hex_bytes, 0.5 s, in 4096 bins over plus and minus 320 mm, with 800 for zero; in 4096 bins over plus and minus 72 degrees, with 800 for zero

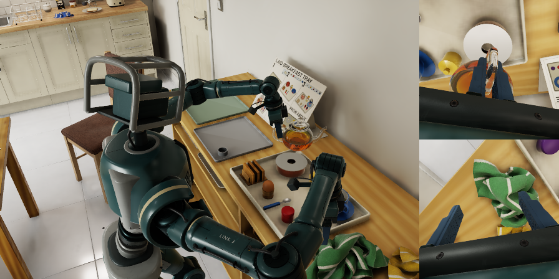R 257 771 714, 1 100 1, 14 -1 99, 84. L 225 795 1231, 20 98 -4, 13 1 99, 10. Base. Camera 976, -3 55 84, 100 6 0

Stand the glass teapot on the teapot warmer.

8008008008008008003CB8A780C8DB800800800FF1800800800
